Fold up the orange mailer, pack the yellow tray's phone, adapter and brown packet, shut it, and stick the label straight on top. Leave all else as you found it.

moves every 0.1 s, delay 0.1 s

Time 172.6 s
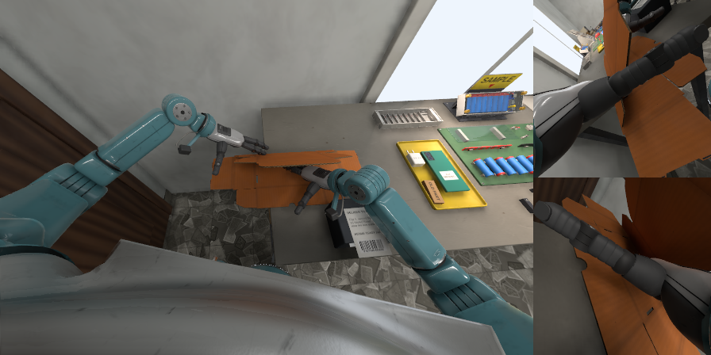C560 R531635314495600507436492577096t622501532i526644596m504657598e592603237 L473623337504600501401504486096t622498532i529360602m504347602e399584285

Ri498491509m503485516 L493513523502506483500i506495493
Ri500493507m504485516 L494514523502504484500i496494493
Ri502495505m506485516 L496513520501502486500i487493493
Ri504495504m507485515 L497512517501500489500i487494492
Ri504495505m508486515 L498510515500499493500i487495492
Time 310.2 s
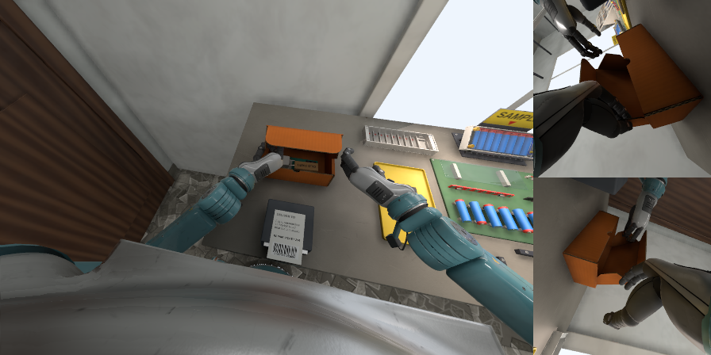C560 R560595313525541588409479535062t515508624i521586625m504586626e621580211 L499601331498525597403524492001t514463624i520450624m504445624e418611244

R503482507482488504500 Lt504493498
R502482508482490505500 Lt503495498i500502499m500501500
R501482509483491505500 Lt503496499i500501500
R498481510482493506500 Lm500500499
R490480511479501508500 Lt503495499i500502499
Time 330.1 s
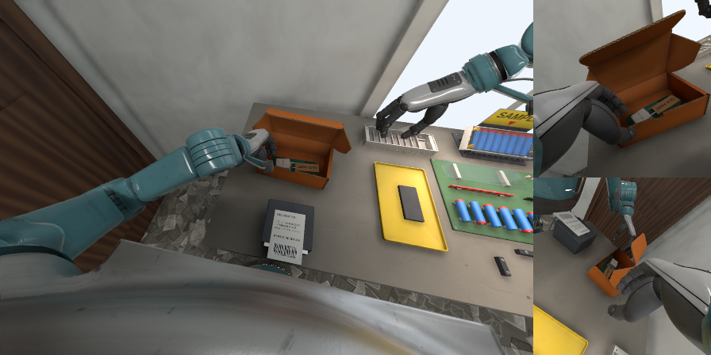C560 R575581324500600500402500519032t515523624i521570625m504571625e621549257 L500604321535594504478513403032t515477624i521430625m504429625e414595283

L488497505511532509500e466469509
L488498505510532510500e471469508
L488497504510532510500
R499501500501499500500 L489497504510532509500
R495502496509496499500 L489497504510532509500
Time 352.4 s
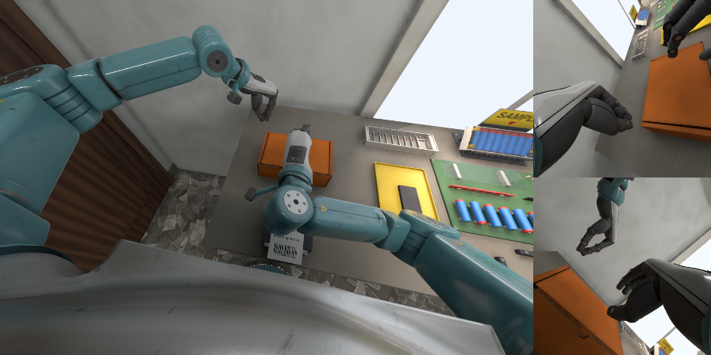C560 R521594322530574561511434574036t515521625i521572626m504573626e574594265 L496596355501600500415501448000t515461625i521449626m505449626e411550309

R500500500504503499500 L494499499500496501500t501490496i500507497m500504498
Lm500503498
Lt500497499i500503499m500501500
Li499503499
hold
B499500500
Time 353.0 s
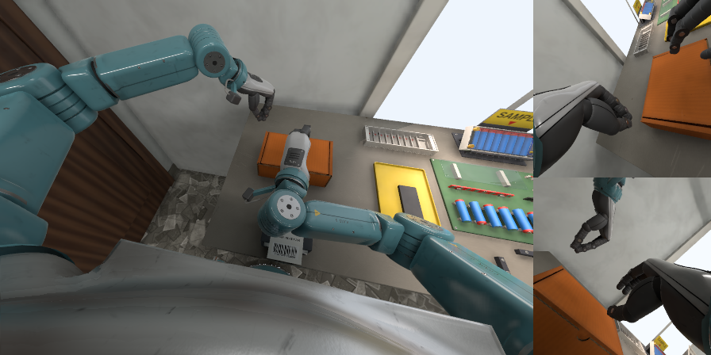C560 R521594322533570563513431571036t515521625i521572626m504573626e572595264 L494595354500600500417500444000t515459624i521449625m504451625e410550308

Lm500500499 B492500500
B481500500
Li500503499 B469500500
B458500500
B449500500
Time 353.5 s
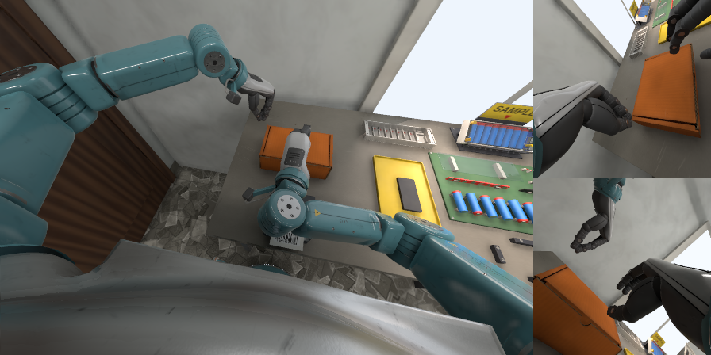C560 R521594322533571563513431571036t515521625i521572626m504573626e572595266 L494595354500600500417500444000t515459624i521449626m504450625e410550310

B442500501
B438500501
B436500500
B436500500
B438500501
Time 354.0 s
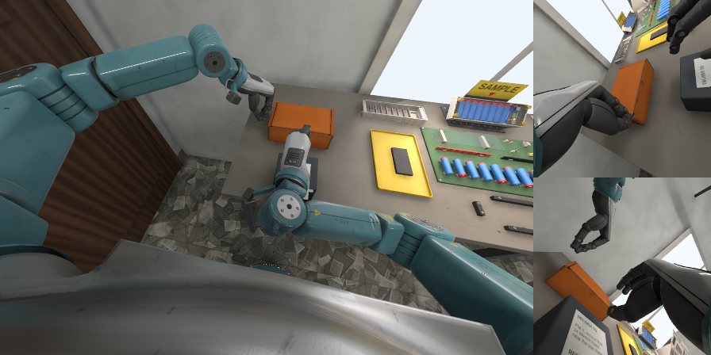C560 R521594322533570563513431571036t515521625i521572626m504573626e573595268 L494595354500600500417500444000t515459624i521449626m504450625e410550312

B443500501
L500500501 B450500500
B459500500
B469500500
B480500500
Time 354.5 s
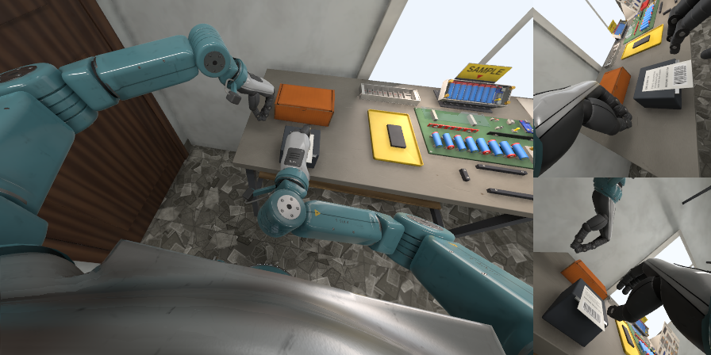C560 R521594322533570563513431571036t515521625i521572626m504573626e572595266 L494595355500600500417500444000t515459624i521449626m504450625e410550311

B491500500
hold
hold
hold
hold
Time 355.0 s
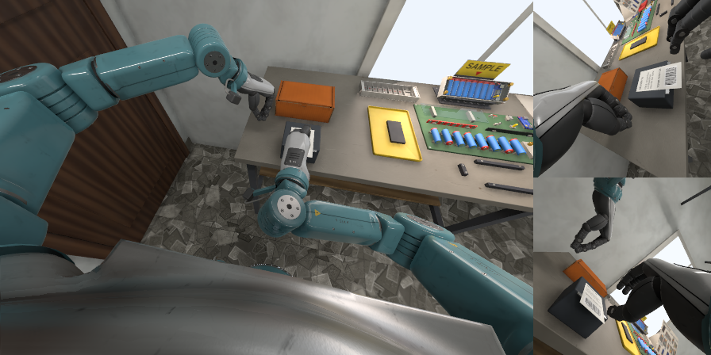C560 R521594322533571563513431571036t515521625i521572626m504573626e572595264 L494595354500600500417500444000t515459624i521449626m504450625e410550308

hold
hold
R501514500t500503500i500497500m500497500e500511487
R502528501t500506499i500495499m500497499e499520474
R503534503t500502500i500497500e499520472
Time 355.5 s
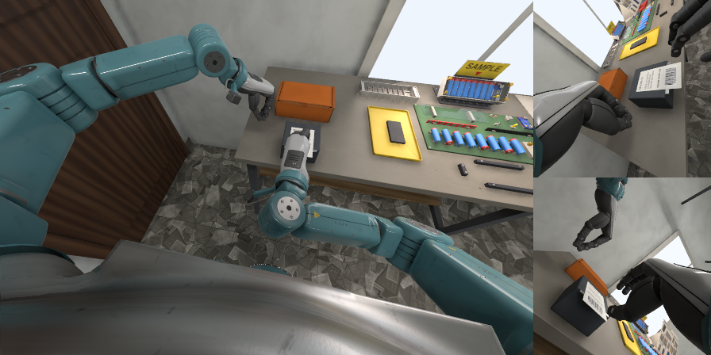C560 R521597322533571563513431571033t515523625i521571626m504571626e572596262 L494595354500600500417500444000t515459624i521449626m504450625e410550308

R504530507m500499500
R504521513i500501500
R504510517
R503504518
R502502515
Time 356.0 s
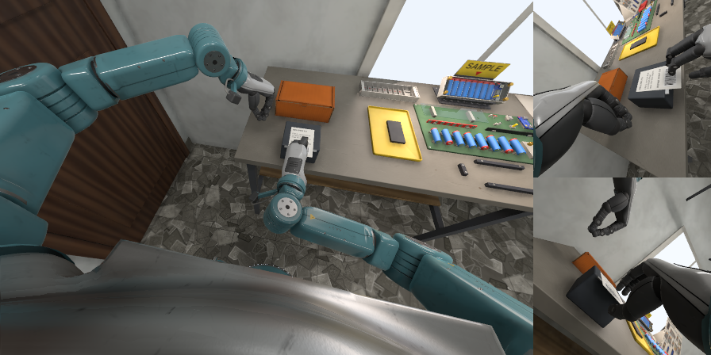C560 R523608328533570563513431571030t515524625i521569625m504570625e572602255 L494595354500600500417500444000t515459624i521449626m504450625e410550308

R502501509
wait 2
R500500500
hold
Rt500506500i500496500m500495500
R500500501
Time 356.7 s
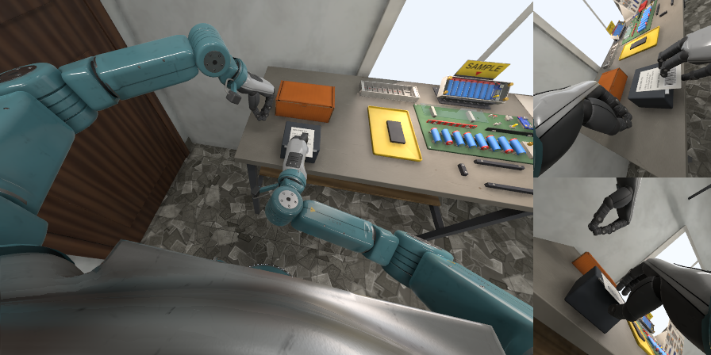C560 R523609331533571563513431571030t515524625i521569625m504569625e572601256 L494595354500600500417500444000t515459624i521449626m504450625e410550308

Rt500506500i500495500m500494500
Rt500505500i500495500m500494500
Rt500505500i500495500m500494500
Rt500505500i500495500m500494500
Rt500505500i500495500m500494500
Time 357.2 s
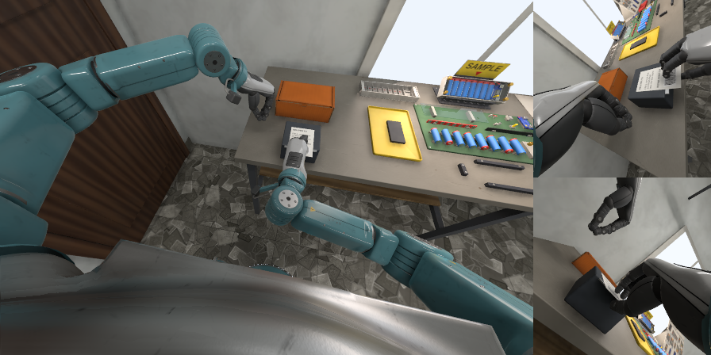C560 R523609332533571563513431571013t515533625i521562625m504560626e572601256 L494595354500600500417500444000t515459624i521449626m504450625e410550308

Rt500505500i500495500m500494500
Rt500505500i500495500m500499500
Rt500502499i500499500m500498499
Rt501507497i500496498m500496497
Rt501507497i500495498
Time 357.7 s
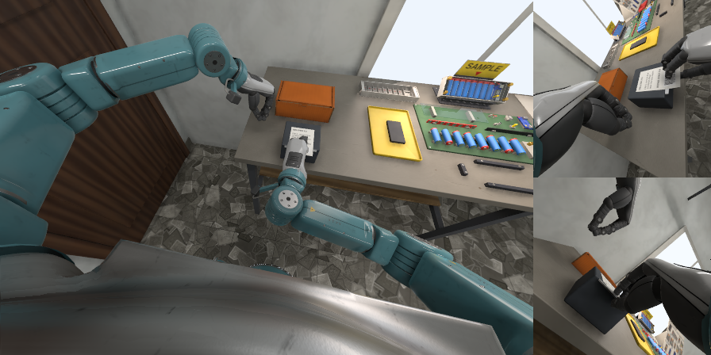C560 R523609332533570563513430571006t515536625i521558626m504557626e572601256 L494595354500600500417500444000t515459624i521449626m504450625e410550308

R500498500m500496498
R500492498
R499483496501500500500i499495498m500496499
R498475493502500499500t500504499i499495498e499495507
R498467491506500499500t500504499m500498499e500494508
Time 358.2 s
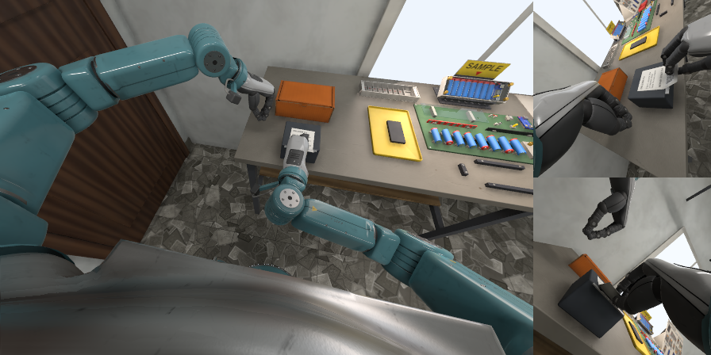C560 R523604330533570564513430570000t516541623i521554624m504553625e572600257 L494595354500600500417500444000t515459624i521449626m504450625e410550308

R498464490510500498500e500494508
R499462493511501498500m500498499e499494509
R500460501509501498500e498491513
R501469505505500499500
R501485504t500504499
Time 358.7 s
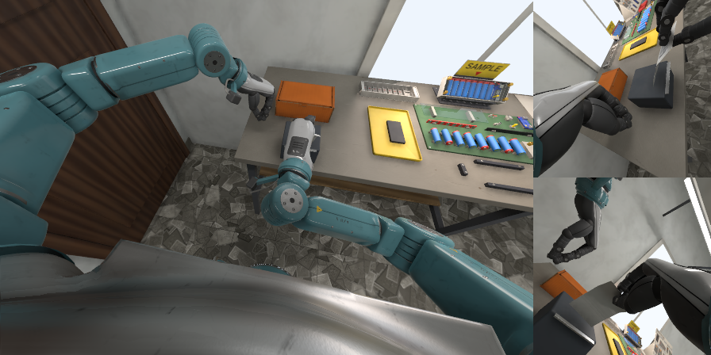C560 R523584329535558573511420559000t516541623i521554624m504553624e572597262 L494595354500600500417500444000t515459624i521449626m504450625e410550308

R500496501501500500500
Rt499504499
Rm501497499
Ri500496499
hold
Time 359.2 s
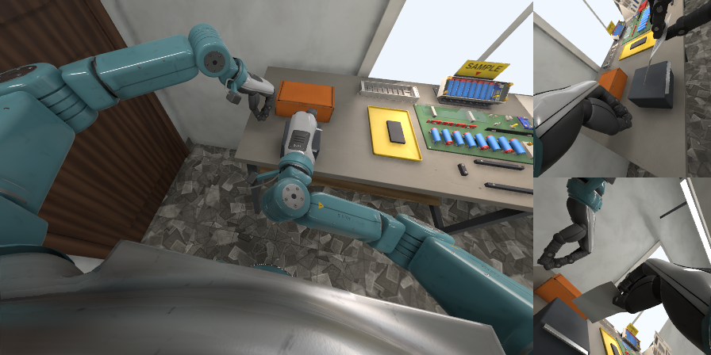C560 R523582329535557574511419558000t515542623i521554624m504553625e572596263 L494595354500600500417500444000t515459624i521449626m504450625e410550308

B504500500
B513500500
Rm500497499 B526500501
B539500501
B549500501
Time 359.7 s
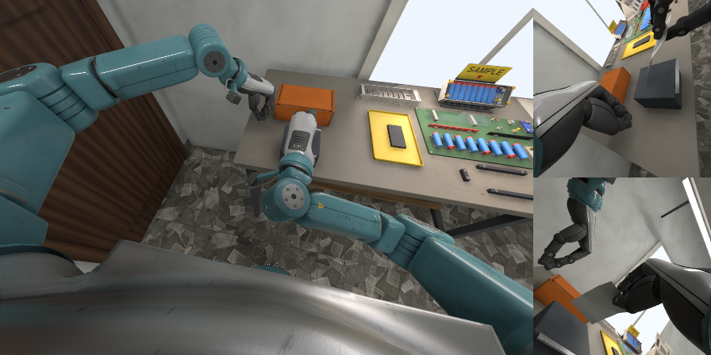C560 R523582329535557574511419558000t515541624i521554625m505552625e571596262 L494595355500600500417500444000t515459624i521449626m504450625e410550307

B556501502
B561501502
B562500502
Rm500496498 B559500502
B552500501
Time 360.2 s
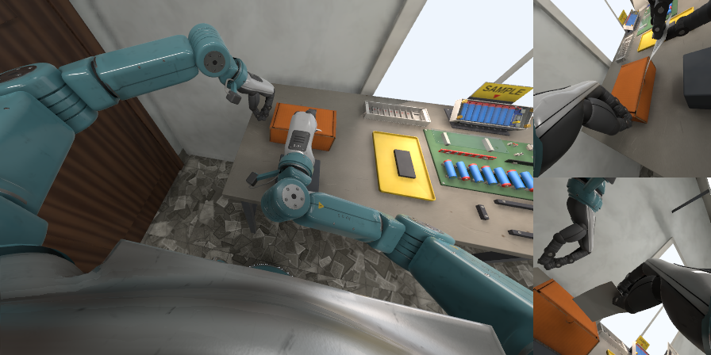C560 R523582329535558574511419558000t515541624i521554625m505552625e571596260 L494595354500600500417500444000t515459624i521449626m504450625e409550305

B544501501
B533501501
B520500501
hold
hold
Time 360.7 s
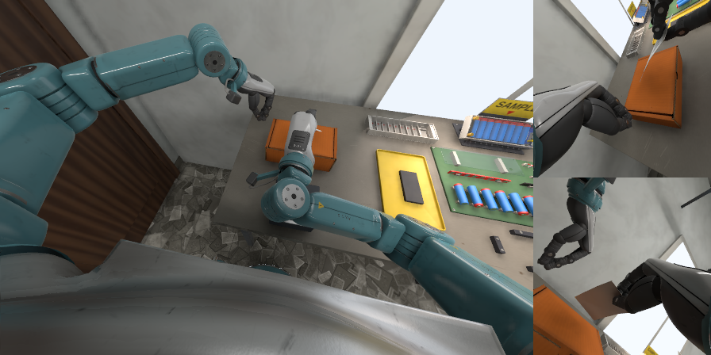C560 R523582329535558574511419558000t515541624i521554625m504552625e572596262 L494595354500600500417500444000t515459624i521449626m504450625e410550307

hold
hold
hold
hold
R500500500500498500500
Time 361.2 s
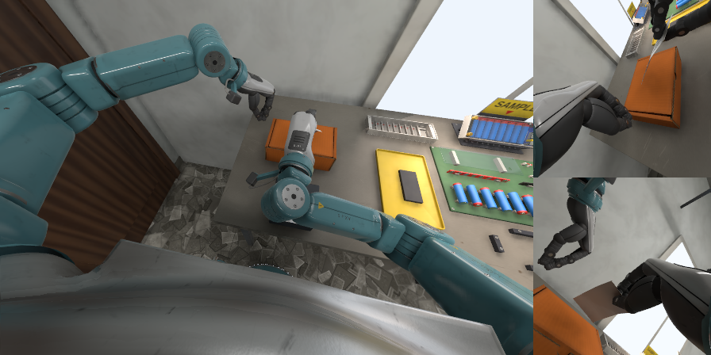C560 R523582329535558574511419558000t515541624i521554625m504552625e572596263 L494595354500600500417500444000t515459624i521449626m504450625e410550308

R503500505500488500500
R507500509500477500500
R509500510500471500500e561481488
R509501510500470500500t500506498m500496497e563473487
R508500511500470500500t500507497i500495498e559468485
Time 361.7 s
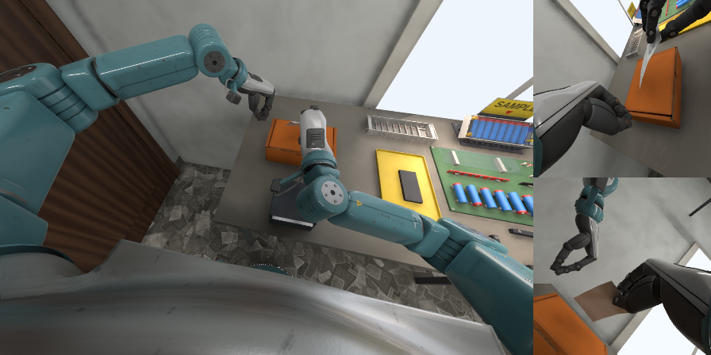C560 R524582333510557581491419558000t515541624i521554625m504552624e588592260 L494595354500600500417500444000t515459624i521449626m504450625e410550308

R508500512500470501500t500509497i500494498m500495497e551466484
R508500513500469501500e543467484
R508501513500469500500e533471487
R509501514500470500500e521480490
R509502515500470500500e508492495
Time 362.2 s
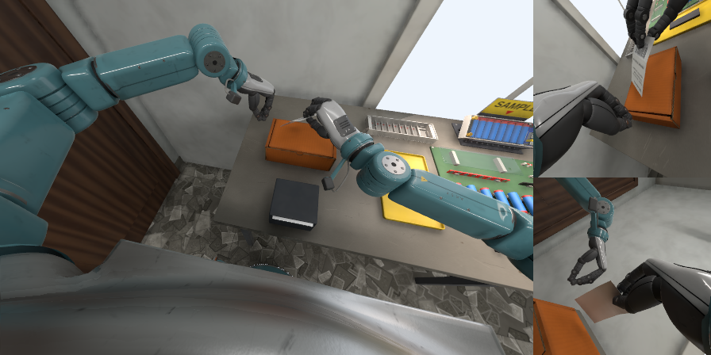C560 R526582339466557575463419545000t515541624i521553625m504551624e612576253 L494595354500600500417500444000t515459624i521449626m504450625e410550308

R509503516500470500500
R508505516499469500500
R508508516500469500500
R507511515500472500500
R508520509500481501500
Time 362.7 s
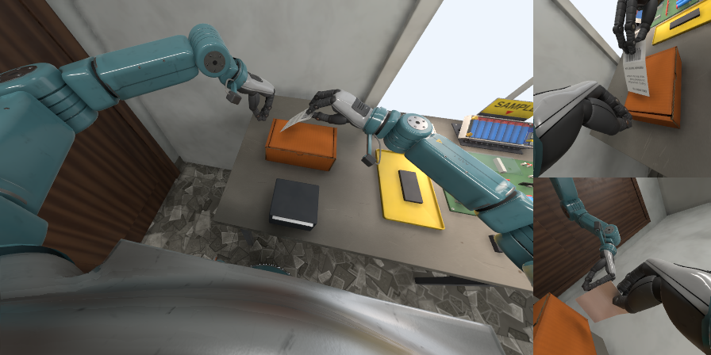C560 R530585347433557546445419520000t515541624i521553625m504551624e609576257 L494595354500600500417500444000t515459624i521449626m504450625e410550308

R509528502500490501500
R509527498
R509519498500500501500t499506498i499496498m500496498
R509517498t499505499i500497499m500497499
R509517498500500502500
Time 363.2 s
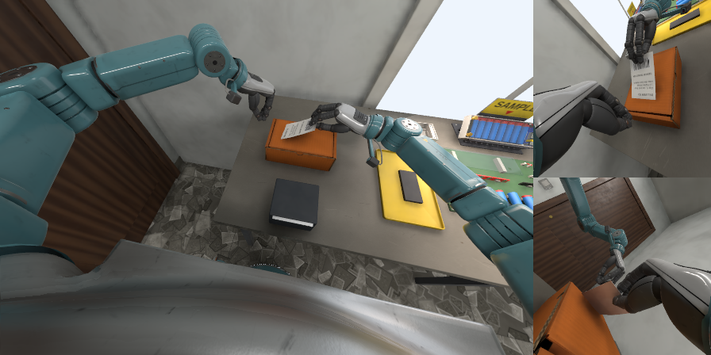C560 R534596347426556537444418512000t515541624i521553625m504551624e602579262 L494595354500600500417500444000t515459624i521449626m504450625e410550308

R509516498501500502500i500497499
R508515498501500502500t500505498
R505509499
R502504500
R501500500500500500500
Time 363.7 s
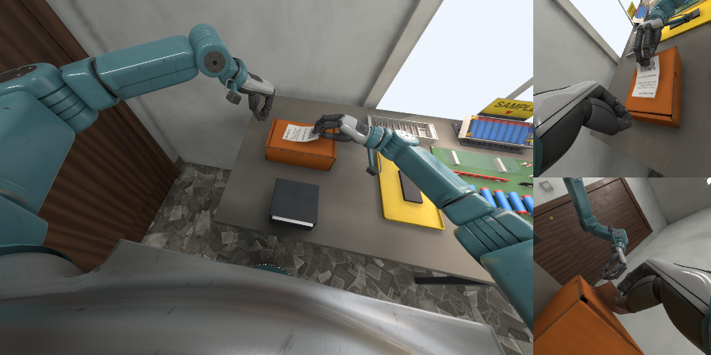C560 R538603346424553538447416511000t515541624i521554625m504551624e600583261 L494595354500600500417500444000t515459624i521449626m504450625e410550308

R500500500
hold
R500500500500499500500
R501500501500496500500
R501500501500494500500
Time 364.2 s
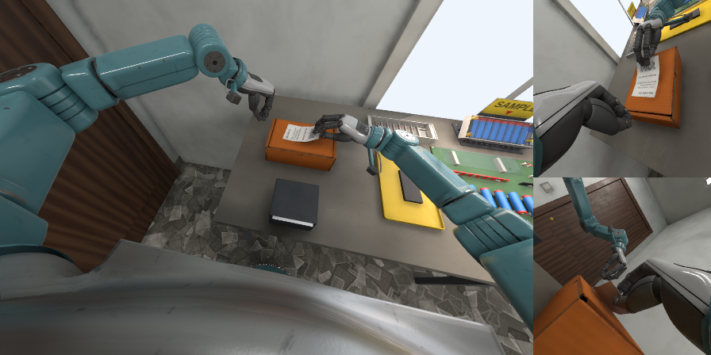C560 R538603346424553537447416511000t515541624i521554625m504551624e599582261 L494595355500600500417500444000t515459624i521449626m504450625e410550308

R501500501500493500500
R501500500500495500500
hold
hold
hold
L518504497
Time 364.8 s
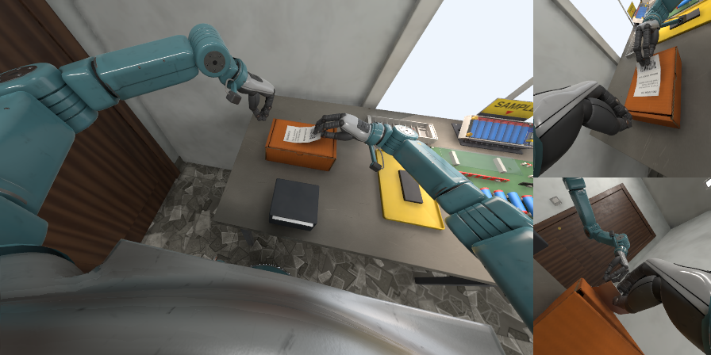C560 R538603346421553530446416506000t515541624i521554625m504551624e596580266 L494595354500600500417500444000t515459624i521449626m504450625e410550308

L535509495500501500500
L544511494
L543511494
L536514494
L528516495500501500500
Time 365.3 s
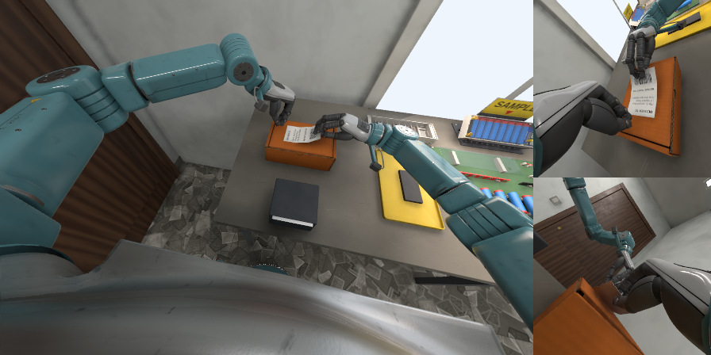C560 R538603346421553530446416506000t515541624i521554625m504551624e596580266 L511599352500600500417500445000t515459624i521449626m504450625e423553312

L516516497
L506515499
L501514500e500504499
L500511500
L499509500t501491497i499507497m500502499
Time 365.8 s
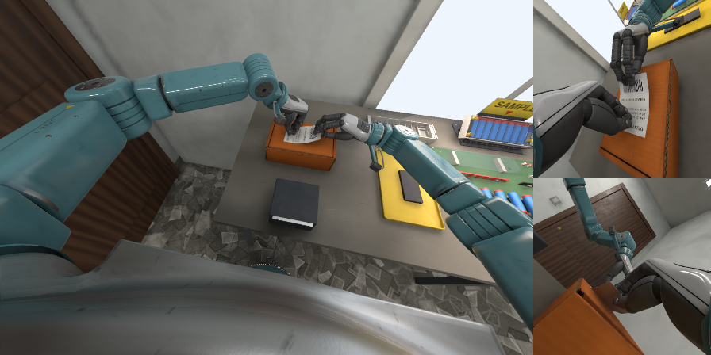C560 R538603346421553531446416506000t515541624i521553625m504551624e596580266 L519607351500600500416500446000t515459624i521449625m504450625e430556313

L499509500t503478491i498515493m500507497
Lt505466482i497523488m501511494
Lt506466481i497522488
hold
Rt500503499i500499499m500498499 Lt507471483
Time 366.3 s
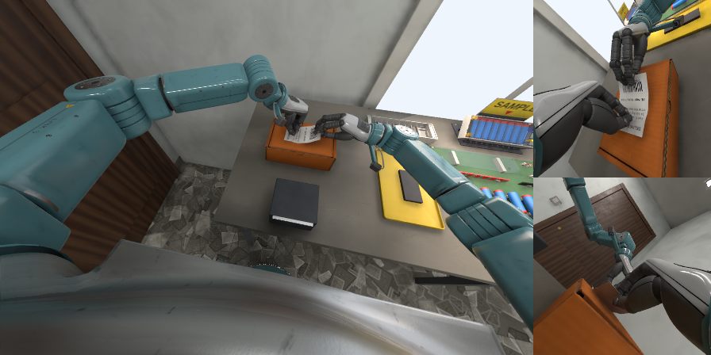C560 R538603346421553531446416506000t515541624i521553625m504551624e596580266 L519607351500600500416500446000t513454622i521453624m502453624e430556313

Rt499500500i500499500m500499500
Rt500499500i500501500m500501500
Rt500498500i500502500m500502500
Rt500498500i500503500m500503500
Rt500497500i500504500m500503500
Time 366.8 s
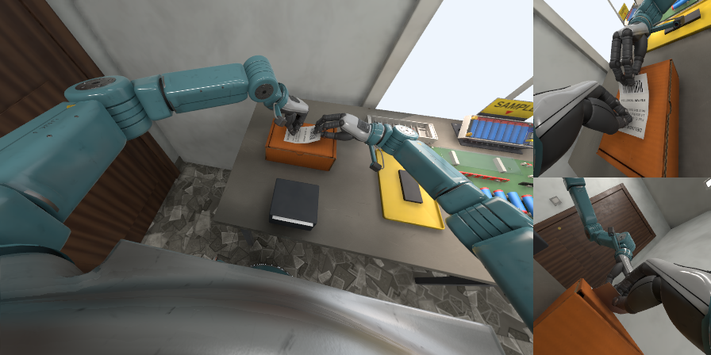C560 R538603346421553531446416506000t515539624i521554624m504552624e596580266 L519607351501600500416501446000t512453622i521454624m502453624e430556313

Rt500490500i500509500m500510500
Rt500482500i500514501m500515501
Rt500475499i500518501m500516501 Lt506478488i498515492m502507496
Rt500472498i500519501m501517501 Lt504485492i499510495m502504498
Rt499472497i500515500m501516500 Lt503493496i500505498m501501499
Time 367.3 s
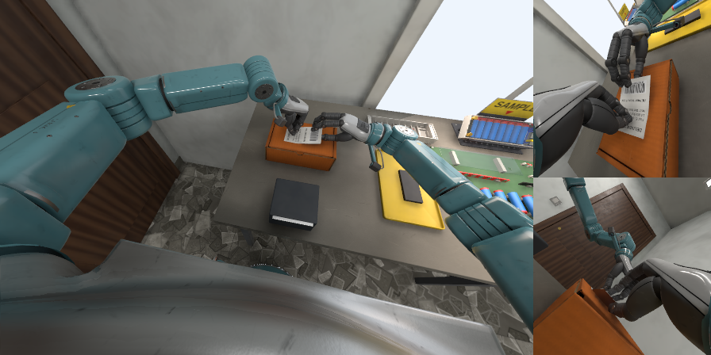C560 R538603346421553530446416506029t516524624i521569625m503568625e596581266 L519607351501600500416501446000t512453622i521454624m502453624e430556313

Rt499472497 Lt501501500i500499501m501499501
Rt500474498m500506500 Lt500506502i498494503m500498502
Rt501476497 Lt500505501
R507508501t500477497 Li501496501
R507507500t500478497 Lt500504500m500498501
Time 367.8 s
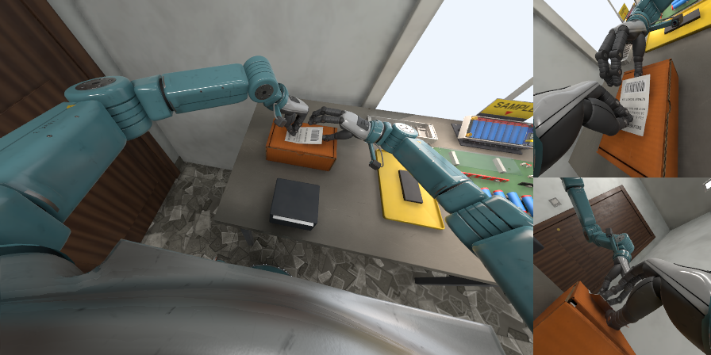C560 R537601347420552531447416505056t516513623i521584625m504584625e596580267 L519607351501600500416501446000t513455622i522453624m503451624e431556313

R508506500t500480498
R508505499 Lm499497502
R512503499t500483498 Lt499503501i502495502
R517503497t500486498
R523502495 Lt499503501i502494502m499496503
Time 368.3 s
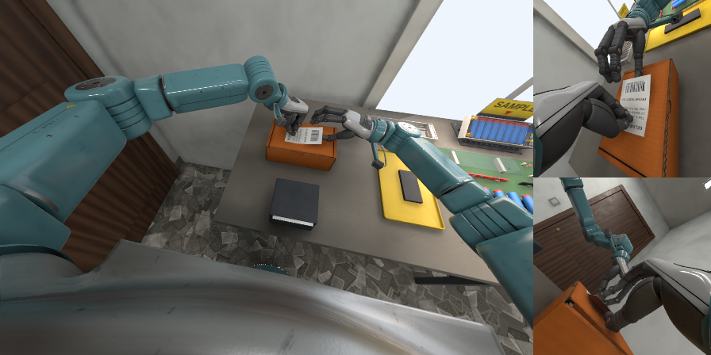C560 R539600347421552531446416506060t516509622i521584625m504584626e598580266 L519607351501600501416501446000t512456621i522455624m503452624e430556313

R531499493 Lt499504500i502494502
R537495490t500491499 L499503500m499496502
R542490488t500493499 L501495500
R542485486t499506502 L510490498
R542482485t499511503 L524491495t500501501i500498501
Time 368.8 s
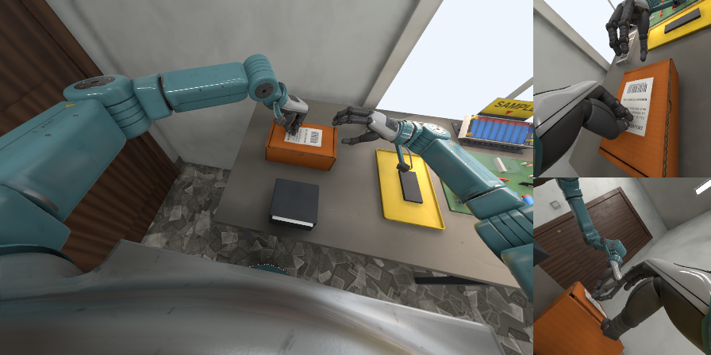C560 R555597342421553531446416506071t516498621i521584625m504584626e605577261 L519606351500600500416500446000t512458620i524451625m502449625e430556313

R533486488t500511503 L526499494t502487497i498508497m501505498
R517493494 L517507496t505474489i497517491m501510495
Rt500502501 L505512499t505470484i497520488m502511493
L501512500t504480489i500514492m502508495
L500509500t505488494i505506498m502506497
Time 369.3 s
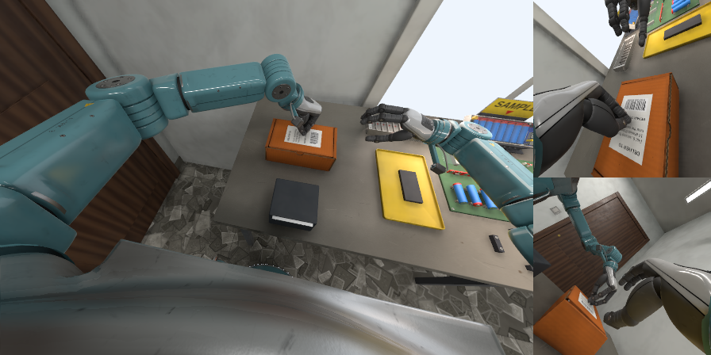C560 R568592337421553531446416506060t515509624i521584625m504584626e611573257 L528607349500600500416500446000t509453620i518455623m501449625e438556313

Lt504495498i505501501m501503500
L500503499t502503500i505496502m501500501
L501494498t500507502i501492503m500498502
L510490496i500494502m500498502
R500500500 L525491495e522492501
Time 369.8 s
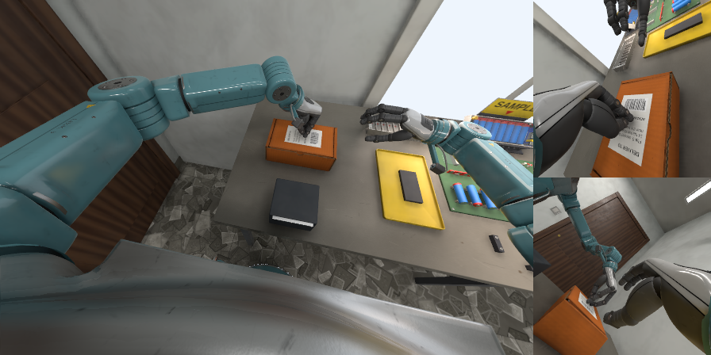C560 R568592337421553530446416506060t515509625i521584625m504584626e611573257 L528606349500600500416500446000t512455620i524454624m502449625e439556313

L528499494t501496499i499502499m501502499
L517508496t503482493i498513494m502508496
L506512499t505470485i497520489m502512493
L501511500t505475487i497513492m502510494
L500508500t503485493i499505497m502506497
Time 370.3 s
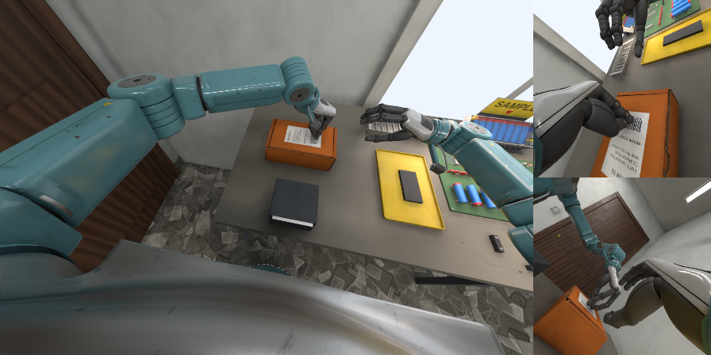C560 R568592337421553531446416506060t515509625i521584625m504584626e611573257 L537607347500600500416500446000t513451619i523458622m502451625e447556313

L499508499t502494497i503502500m502504499
L499503500t501503500i503497502m502502500
L499494499t498510503i501492503m501498502
L498484499
L497473500
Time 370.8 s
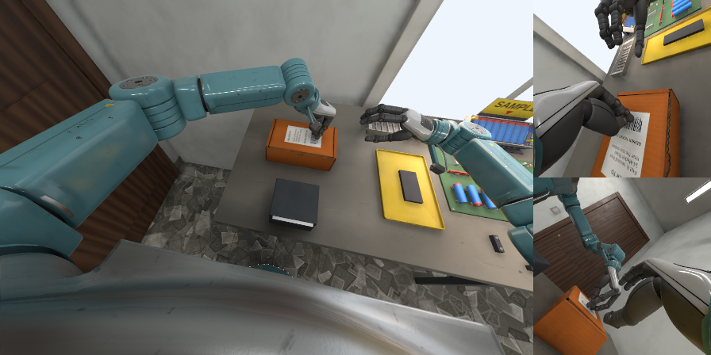C560 R568592337421553530446416506060t515509625i521584625m504584626e611573257 L537606347500600500416500446000t514450619i524455624m503450625e447556313

L496475501t497508502
L498487500i502496502
hold
Lt497508502
Li502496501
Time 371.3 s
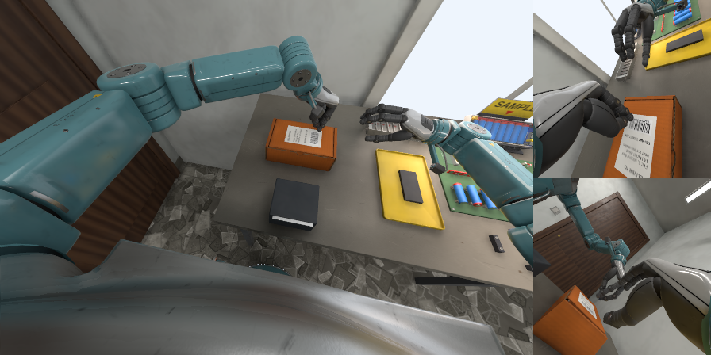C560 R568592337421553531446416506060t515509625i521584625m504584626e611573257 L536598347500600500416500446000t514451618i524452625m503450625e446552314

L498498500t496508501m500499500
L487489501t496516503i503489503m499491502
L474479502t496530503i504473504m498476503
L465478502500501500500t496538503i503463504m499467502e466488502
L462484502t500528501i501472502m501478499e463490500
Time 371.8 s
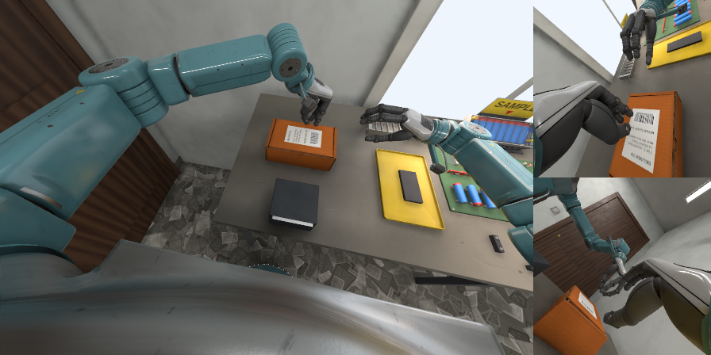C560 R568592337421553531446416506060t515509625i521584625m504584626e611573257 L529592348500600500416500446021t510472621i527438628m502435627e441550315

L460489502500502500500t502515500i500482499m502486498e462494497
L459493503499503500500t502505501i498489499
L458495503499503500500t502500501i497493498
L458496503t502499501i497495498
L458495503500502501500t502499501i497498498
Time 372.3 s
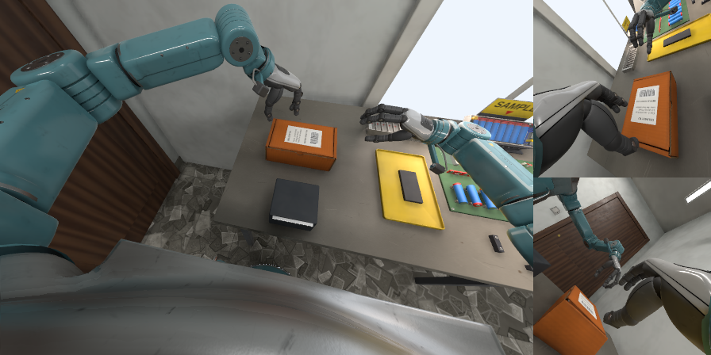C560 R568592337421553531446416506060t515509625i521584625m504584626e611573257 L508587349500600500414500449063t512492623i525414629m504415626e421547313

L458495502500503501500
L458495502500503500500
L461496503499502500500i499502498
L475498502t501499501e482495491
L491499501i499503499
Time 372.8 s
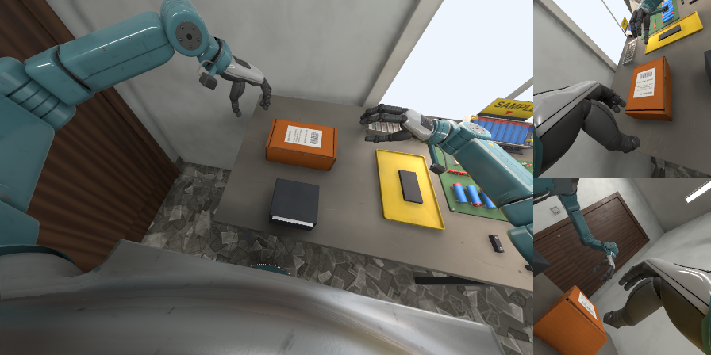C560 R568592337421553531446416506060t515509625i521584625m504584626e611573257 L487585350500600500412500453062t514492624i522414626m504415626e404547306

hold
L501500500500501500500
Lt501500500
hold
hold
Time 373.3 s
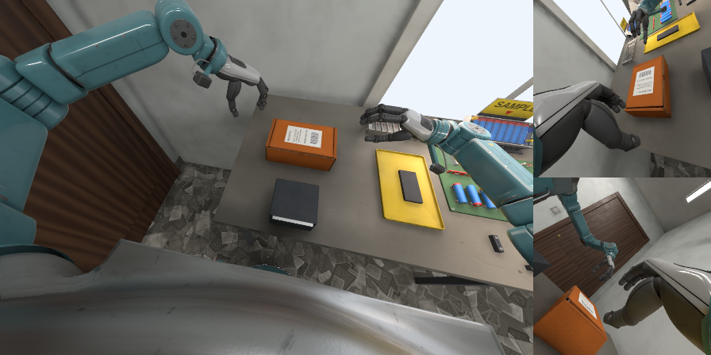C560 R568592337421553531446416506060t515509625i521584625m504584626e611573257 L486585350500600500411500454060t515491624i521416626m504415626e402546305

hold
hold
hold
hold
hold
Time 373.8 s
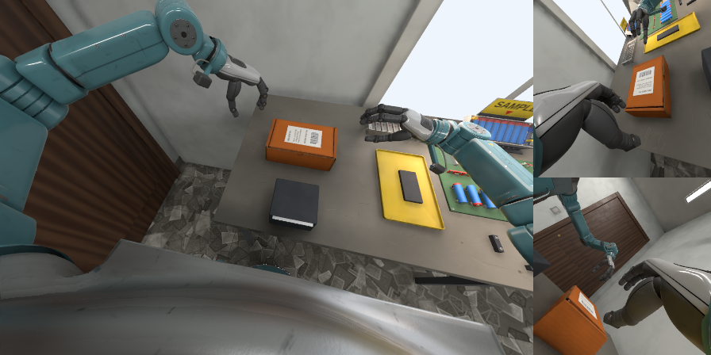C560 R568592337421553531446416506060t515509625i521584625m504584626e611573257 L486585350500600500411500453060t515491624i521416626m504415626e402546305

hold
